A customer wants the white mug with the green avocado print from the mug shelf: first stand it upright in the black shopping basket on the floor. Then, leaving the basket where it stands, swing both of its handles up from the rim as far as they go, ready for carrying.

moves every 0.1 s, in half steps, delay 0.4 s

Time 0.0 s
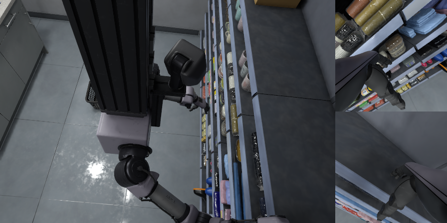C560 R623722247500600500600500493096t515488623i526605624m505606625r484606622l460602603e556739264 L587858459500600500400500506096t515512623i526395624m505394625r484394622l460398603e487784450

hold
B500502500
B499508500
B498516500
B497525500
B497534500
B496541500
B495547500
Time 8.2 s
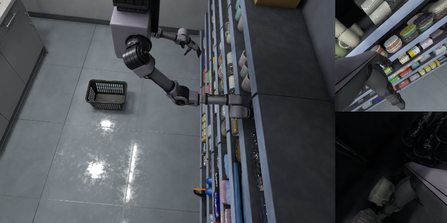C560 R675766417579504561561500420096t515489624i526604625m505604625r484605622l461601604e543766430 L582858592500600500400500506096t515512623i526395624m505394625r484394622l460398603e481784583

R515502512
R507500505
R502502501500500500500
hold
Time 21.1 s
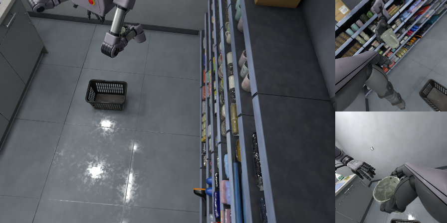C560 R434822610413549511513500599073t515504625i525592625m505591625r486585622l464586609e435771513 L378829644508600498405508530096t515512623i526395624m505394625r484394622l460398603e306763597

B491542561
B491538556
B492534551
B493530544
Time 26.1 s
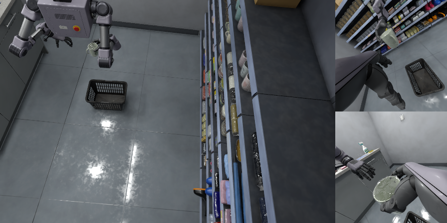C560 R372885622418549471467500594073t515504625i525592625m505591625r486585622l464586609e415832539 L306892628508600502402508484096t515512623i526395624m505394625r484394622l460398603e263826550

R500542500e500542500 L500544500e502544501
R500542500e500542500 L500542500e500542500
R500540500e500542500 L500540500e497542501
R500540500e500542500 L500540500e497542501
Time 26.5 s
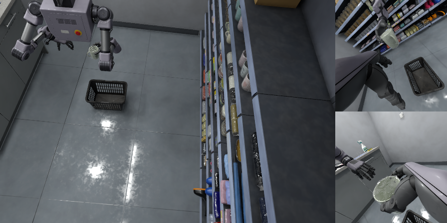C560 R372894622418549471467500594073t515504625i525592625m505591625r486585622l464586609e415841539 L306901628508600502402508484096t515512623i526395624m505394625r484394622l460398603e263835550

R500544500e500542500 L500544500e502544501
R500542500e500542500 L500544500e502544501
R500540500e500542500 L500542500e500542500
R500540500e500542500 L500540500e497542501
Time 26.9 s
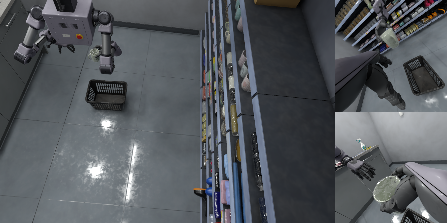C560 R372903622418549471467500594073t515504625i525592625m505591625r486585622l464586609e415850539 L306910628508600502402508484096t515512623i526395624m505394625r484394622l460398603e263844550

R500542500e500542500 L500540500e497542501
R500538500e501542498 L500538500e496540501
R500532500e499540496 L500532500e489536500
R500526500e499532497 L500526500e491530501
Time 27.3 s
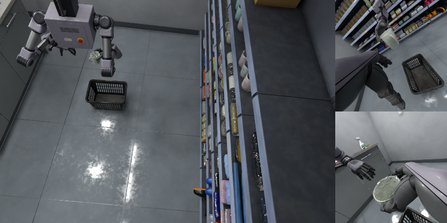C560 R372911622418549471467500594073t515504625i525592625m505591625r486585622l464586609e415859539 L306919628508600502402508484096t515512623i526395624m505394625r484394622l460398603e263853550

R500518500e501522498 L500518500e496520501
R502510501 L500512500e500510500
hold
R500502500
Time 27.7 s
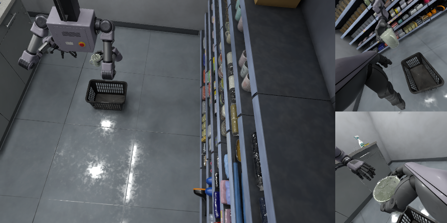C560 R372919622418549471467500594073t515504625i525592625m505591625r486585622l464586609e415868538 L306927628508600502402508484096t515512623i526395624m505394625r484394622l460398603e262861550

hold
hold
hold
hold
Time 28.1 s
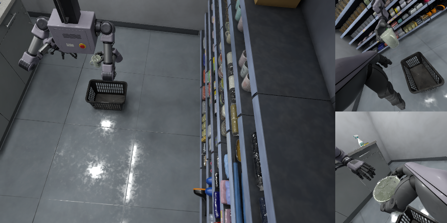C560 R372922622418549471467500594073t515504625i525592625m505591625r486585622l464586609e415871538 L306929628508600502402508484096t515512623i526395624m505394625r484394622l460398603e261864550

R500504500 L500504500
R500512500e500512500 L500512500e500510500
R500520500e500522500 L500520500e497520501
R500526500e500528500 L500526500e497528501
R500532500e500532500 L500532500e500532500
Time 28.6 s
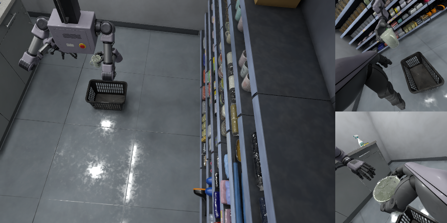C560 R372922622418549471467500594073t515504625i525592625m505591625r486585622l464586609e415871538 L306929628508600502402508484096t515512623i526395624m505394625r484394622l460398603e261864550

R500540500e500540500 L500540500e502540501
R502546501e502546501 L500548500e503546499
R500552500e501548503 L500552500e506550500
R500554500e501546503 L500552500e508550501
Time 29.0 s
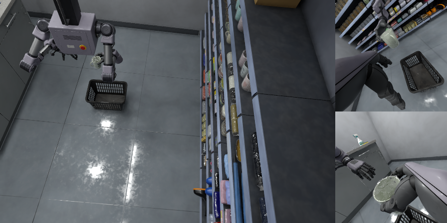C560 R372927622418549471467500594073t515504625i525592625m505591625r486585622l464586609e415874538 L306934628508600502402508484096t515512623i526395624m505394625r484394622l460398603e261867550

R500548500e499544502 L500548500e506548500
R500544500t503533496i499480500m500490500r499496499e500544500 L500544500e502544501
R500542500e500544500 L500544500e500544500
R500544500e500544500 L500544500e500544500
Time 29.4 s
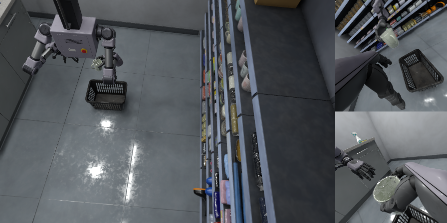C560 R372937622418549471467500594073t515504625i525592625m505591625r486585622l464586609e415883538 L306944628508600502402508484096t515512623i526395624m505394625r484394622l460398603e262877550

R500542500i499480500m500489500r499497500e500542500 L500544500e500544500
R500546500i499479500r499498500e500544500 L500546500e502546501
R500542500e500544500 L500542500e500544500
R500544500e500544500 L500544500e500544500
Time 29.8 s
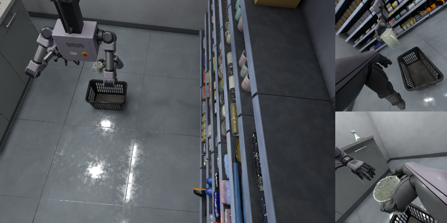C560 R372946622418549471467500594073t515504625i525592625m505591626r486585621l464586609e415893539 L306953628508600502402508484096t515512623i526395624m505394625r484394622l460398603e263886550

R500544500t503534495i499479499m500489499r499497500e500544500 L500542500e500544500
R500542500e500542500 L500540500e497542501
R500544500e500544500 L500544500e500544500
R500542500t503535495i499480500r499498500e500544500 L500544500e500544500
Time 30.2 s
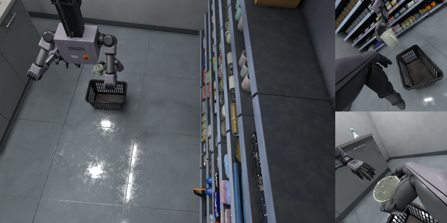C560 R372955622418549471467500594073t515504625i525592625m505591626r486585621l464586609e415902539 L306963628508600502402508484096t515512623i526395624m505394625r484394622l460398603e263895550

R500542500e500544500 L500544500e500544500
R500544500t503534496i499480500m500490499r499498500e500544500 L500544500e500544500
R500544500e500544500 L500544500e500544500
R500540500t503532496i499480500r499498500e500542500 L500542500e497542501
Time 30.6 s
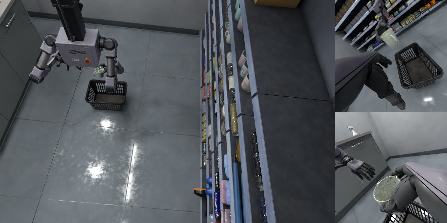C560 R372965622418549471467500594073t515504624i525591625m505590626r486585621l464586609e415911539 L306972628508600502402508484096t515512623i526395624m505394625r484394622l460398603e263904550

R500544500e500544500 L500544500e500544500
R500546500i499481500r499498500e500544500 L500546500e502546501
R500542500e500542500 L500542500e500544500
R500544500e500544500 L500544500e500544500
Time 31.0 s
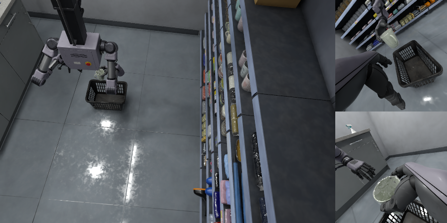C560 R372973622418549471467500594073t515504624i525592625m505591626r486585621l464586609e415920539 L306981628508600502402508484096t515512623i526395624m505394625r484394622l460398603e263913550

R500542500e500542500 L500542500e500542500
R500544500t503531497i499481500r499498500e500544500 L500544500e500544500
R500542500e500544500 L499542502e497544501
R500544500e500544500 L500544500e499544502
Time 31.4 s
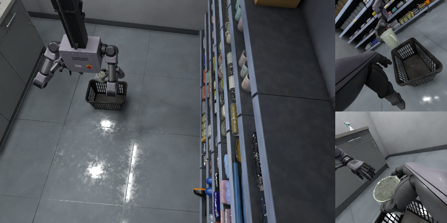C560 R372983622418549471467500594073t515504624i525592625m505591626r486585621l464586609e415929539 L306990628508600502402508484096t515512623i526395624m505394625r484394622l460398603e263923550

R500542500e500544500 L500544500e500544500
R500544500e502544501 L500546500e502546501
R500544500e502544501 L500544500e500544500
R500542500t503533496i499481500r499498500e502542501 L500542500e500542500
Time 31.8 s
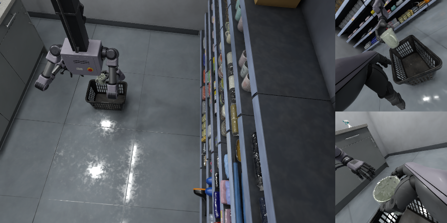C560 R372992622418549471467500594073t515504624i525592625m505591626r486585621l464586609e415938539 L306999628508600502402508484096t515512623i526395624m505394625r484394622l460398603e263932550

R500542500e500542500 L500542500e500542500
R500540500i499480500r499498500e501542498 L500538500e497540501
R500532500i499480500r499498500e499540497 L500532500e491536501
R500524500i499480500r499498500e499534496 L500526500e489530500
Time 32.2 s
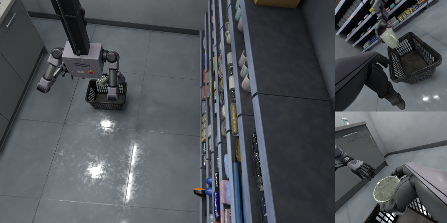C560 R372999622418549471467500594073t515503624i525592625m505590626r486585621l464586609e415947539 L306999628508600502402508484096t515512623i526395624m505394625r484394622l460398603e263941550

R500516500i499481500r499498500e499524497 L500518500e494520500
R500510500i499481500r499498500
Ri499481500r499498500 L500504500
Ri499480500r499498500
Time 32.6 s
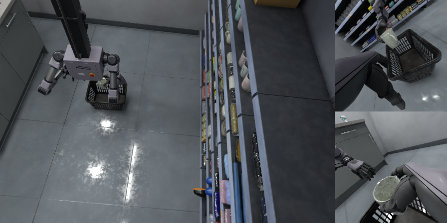C560 R372999622418549471467500594073t515504624i525592625m505590626r486585621l464586609e415956539 L306999628508600502402508484096t515512623i526395624m505394625r484394622l460398603e262949550

Ri499480500r499498500
Ri499481500r499498500
Ri499481500r499498500
R496514494i499480500r499498500
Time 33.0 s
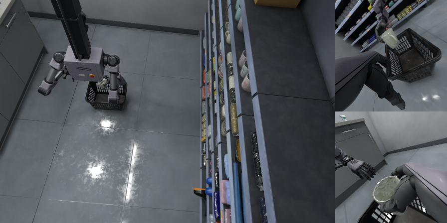C560 R372999622418549471467500594073t515504624i525592625m505590626r486585621l464586609e415959538 L306999628508600502402508484096t515512623i526395624m505394625r484394622l460398603e261952550

R487536483i499480500r499498500
R479562471500498500500i499480500r499498500
R470586459i499480500r499498500
R466598464500498500500i499480500r499498500
R464606472i499480500r499498500
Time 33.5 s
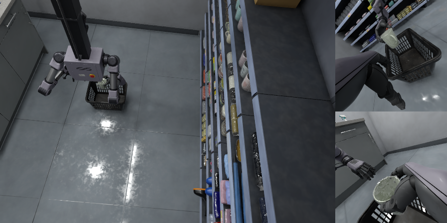C560 R371999622418549471467500594073t515504624i525592625m505590626r486585621l464586609e414959538 L306999628508600502402508484096t515512623i526395624m505394625r484394622l460398603e261952550

R464608487i499480500r499498500
R465606496i499480500r499498500
R465606502499500496500t504533496i499480500r499498500
R467606503i499480500r499498500
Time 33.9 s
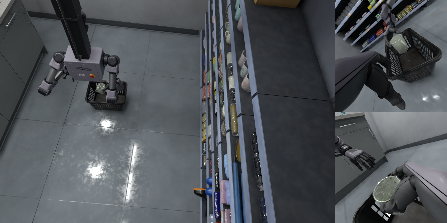C560 R366999615418549470466500594073t515504624i525592625m505590626r486585621l464586609e409960540 L306999628508600502402508484096t515512623i526395624m505394625r484394622l460398603e261952550

R475602499i499480500r499498500
R485596499499498496500i499480500r499498500
R496582499i499480500r499498500
R500566500t503534496i499480500r499498500
